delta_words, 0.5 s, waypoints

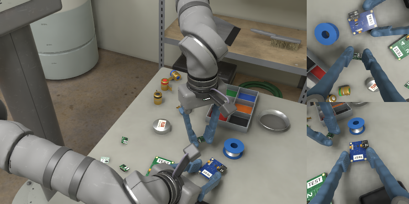R 115 594 443, 59 52 62, 72 0 -69, 38. L 113 567 527, 7 100 -5, -95 5 -29, 20. Camera 613, -1 65 76, 100 1 0

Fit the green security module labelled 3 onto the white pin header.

R down 1 tipaway 0 close 9 L right 23 near 48 tipnear 12 ccw 25 tipright 7 close 20
